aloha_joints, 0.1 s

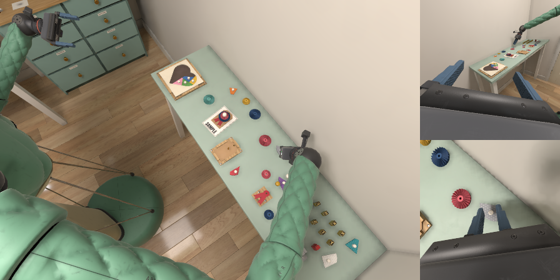R joints 23 67 -43 79 92 -43 -40, 744 -661 54, 43 29 -86, 56 -83 -1, 27. L joints -13 22 23 117 106 -73 91, 570 369 268, 49 -87 -7, -83 -43 -37, 110. Torso joints 901. Base. Camera 288 -581 936, 30 23 -92, 59 -81 -1
[-0.220, 0.379, 0.401, 2.039, 1.844, -1.279, 1.593, 1.00, 0.399, 1.170, -0.749, 1.387, 1.610, -0.754, -0.701, 0.24, 0.901, 0.000, 0.000, 0.000]

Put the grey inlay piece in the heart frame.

[-0.220, 0.379, 0.400, 2.039, 1.844, -1.279, 1.594, 1.00, 0.398, 1.167, -0.749, 1.384, 1.610, -0.752, -0.703, 0.24, 0.901, 0.000, 0.000, 0.000]
